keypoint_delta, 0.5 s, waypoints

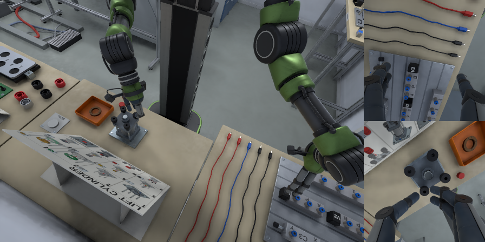R -112 578 428, -4 100 5, -57 -6 82, 20, tips 0 -18 145, 12 19 147, -12 18 147. L 435 585 224, 0 100 0, 36 0 93, 126, tips 0 75 145, 12 -74 147, -12 -74 147. Base. Camera 726, 9 82 56, 99 -10 0

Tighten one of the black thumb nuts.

R478489515502498520503502468t500511497i500491498m500490498 L500500500 B500500500
